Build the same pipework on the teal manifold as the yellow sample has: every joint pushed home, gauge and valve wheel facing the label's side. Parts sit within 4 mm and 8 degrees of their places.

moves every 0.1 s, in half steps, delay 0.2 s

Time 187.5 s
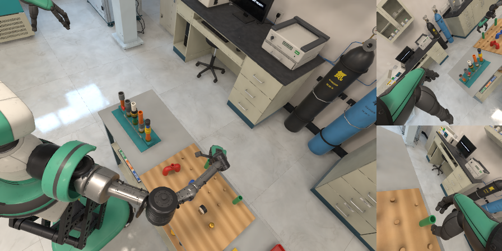C555 R567748367499600500523501597036t515521624i524572625m506573625r490540566l478539559e505677290 L382638447500600500408500462096t515512623i521394624m504394625r487393622l472396602e323659414

R500532500t500504500i500496500m500495500
R500524500t500504500i500496500m500495500
R498514500t500504500i500496500m500495500
R498506500t500504500i500496500m500495500
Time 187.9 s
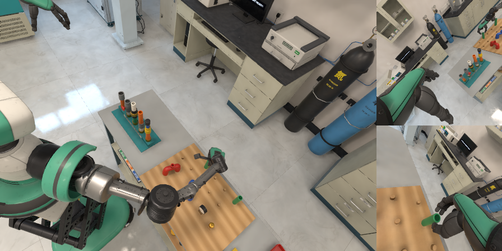C555 R567755368499600500523501597025t515527624i524568625m506566625r490540566l478539559e506678292 L383638447500600500408500462096t515512623i521394624m504394625r487393622l472396602e323659414

R500502500t500501500i500496500m500495500
Rt500499500i500495500m500501500
Rt500504499i500499500m500499499
Rt501510497i499499499m500497498r500500498l501501499
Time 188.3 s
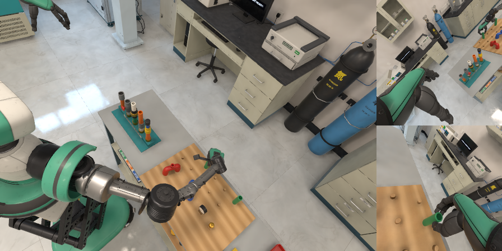C555 R567756368499600500523500597020t515528625i524563625m506562626r490540566l478539559e506678292 L382638447500600500408500462096t515512623i521394624m504394625r487393622l472396602e323659414

Rt501512497i499499499m500495498r500500497l501501497
R500490500t501509498i499497499
R498474500r500500497l501500497
R496454504i500496499r500500497
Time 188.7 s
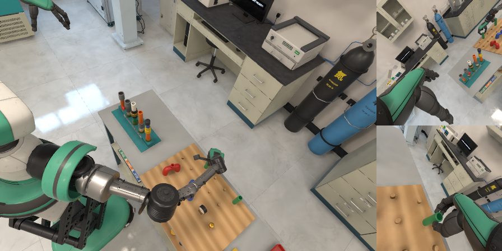C555 R567756368499600500523501597018t515530624i524564625m507562625r490541564l479540557e506678292 L382638447500600500408500462096t515512623i521394624m504394625r487393622l472396602e323659414

R490434508t500508498l500500498
R479420519r500500497l500500498e493494478
R461414537e493498480
R444424554t500510497i499495498m499495498r500501497l500501498
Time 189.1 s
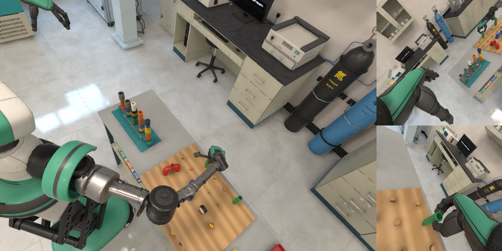C555 R566746369500600500523500597018t516530624i524564625m507562625r490540561l479540555e505676288 L383638447500600500408500462096t515512623i521394624m504394625r487393622l472396602e323659414

R428440568t500511497m499494498l500501498
R418458575r500501498
R414466579500502502500i499495499l500501499
R412470577r499501499l500501499
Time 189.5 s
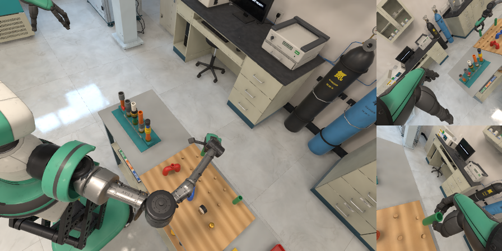C555 R554732380500600500523500597017t515530624i524563625m506562625r490541558l479541552e505676287 L382638447500600500408500462096t515512623i521394624m504394625r487393622l472396602e323659414

R410472575r499501499
R408472573
R408474573
R408474573
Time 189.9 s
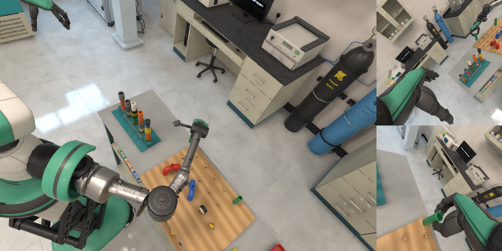C555 R536726396499600499524501597017t515530624i524563625m506562625r490542557l478542551e506676293 L382638447500600500408500462096t515512623i521394624m504394625r487393622l472396602e323659414

R406474571
R404474569500502500500
R404474567
R402476565
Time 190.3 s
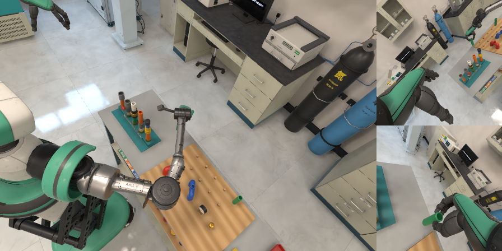C555 R517721410499600499524501597017t515530624i524563625m506562625r490542556l478542551e509677304 L382638447500600500408500462096t515512623i521394624m504394625r487393622l472396602e323659414

R402476563
R402476563e497500582
R402476563502502498500e493494582
R400476561
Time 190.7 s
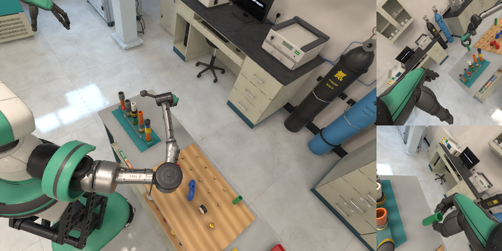C555 R498716424499600499525501597017t515530624i524563625m506562625r490542556l478542551e509679319 L382638447500600500408500462096t515512623i521394624m504394625r487393622l472396602e323659414

R398480559
R396478557
R396480557
R396482555e461488587
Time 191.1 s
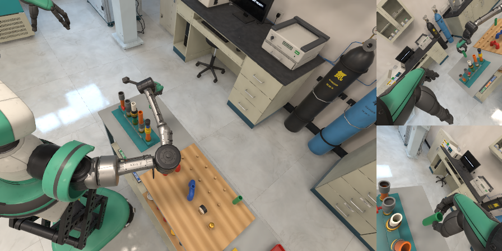C555 R477712436500600500526500597017t515530624i524563625m506562625r490542556l478542551e505678338 L382638447500600500408500462096t515512623i521394624m504394625r487393622l472396602e323659414

R394486553
R396490551500502500500
R399498547
R411502541
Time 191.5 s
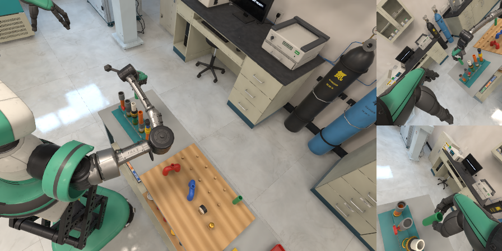C555 R456709447500600500526500597017t515530624i524563625m506562625r490542556l478542551e496676356 L382638447500600500408500462096t515512623i521394624m504394625r487393622l472396602e323659414

R425510532502500500500e455496547
R449516522
R472520511
R490520504
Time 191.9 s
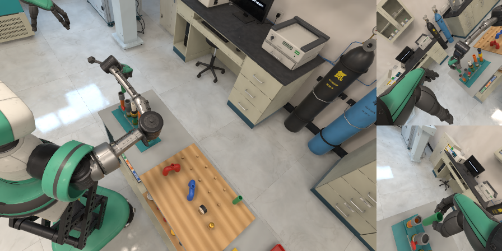C555 R439710455500600500527500596017t515530624i524563625m506562625r490542556l478542551e486675367 L382638447500600500408500462096t515512623i521394624m504394625r487393622l472396602e323659414

R498510502
hold
hold
hold
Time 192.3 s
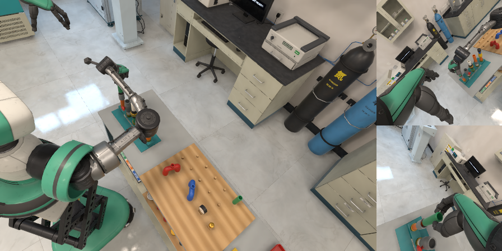C555 R437713456500600500527500596017t515530624i524563625m506562625r490542556l478542551e485677367 L382638447500600500408500462096t515512623i521394624m504394625r487393622l472396602e323659414

R500500498
R500504496502500500500
R500508496502500498500
R500510494502500498500
R498508496502500498500
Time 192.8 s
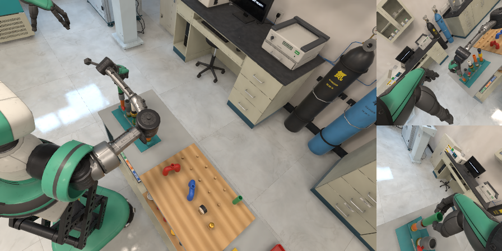C555 R437714456500600501527499596017t515530624i524563625m506562625r490542556l478542551e486677367 L382638447500600500408500462096t515512623i521394624m504394625r487393622l472396602e323659414

R500510498t499510497i499494498m500494497r500501499
R500510500
R500512500
R500510500
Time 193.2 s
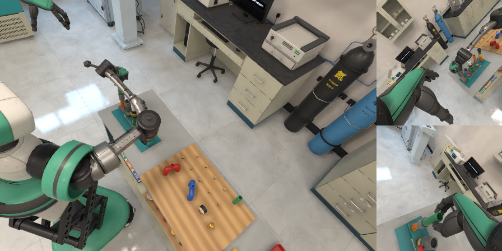C555 R436716455501600502527498596017t514530624i524563625m506562625r490543556l478542551e486678367 L382638447500600500408500462096t515512623i521394624m504394625r487393622l472396602e323659414

R500510498
R500510498
R500512500
R500512500
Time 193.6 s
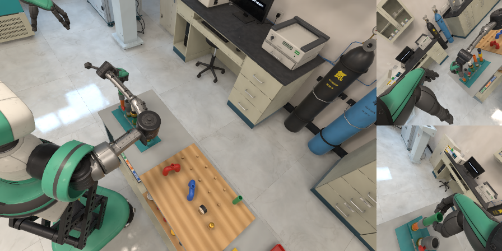C555 R436718455501600502527498596017t514530624i524563625m506562625r490543556l478542551e486679366 L382638447500600500408500462096t515512623i521394624m504394625r487393622l472396602e323659414

R500510500
R500510500
R500510500
R500508498t501512497m500494498
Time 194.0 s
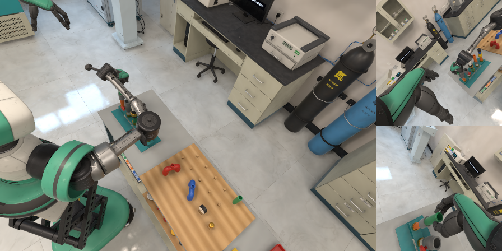C555 R436721456501600502527498596017t514530624i524563625m506562625r490543556l478542551e486680366 L382638447500600500408500462096t515512623i521394624m504394625r487393622l472396602e323659414

hold
hold
hold
Rt501506499i499498499m500497499
R500500500t500499500i500499500m500499500
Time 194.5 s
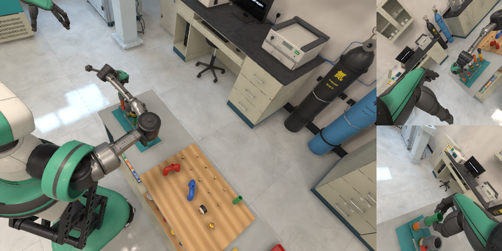C555 R436722455501600502527498596018t514530624i523563625m506562625r490543556l478542551e486681366 L382638447500600500408500462096t515512623i521394624m504394625r487393622l472396602e323659414

Ri500501500m500501500
Rt500499500i500502500m500502500
Rt500499500i500503500m500503500
R500498500t500498500i500503500m500503500
R500484500t500494500i500506500m500507500r500499504l501498502
R500466500t501495500l501497503
R504442496r500497504l500498505
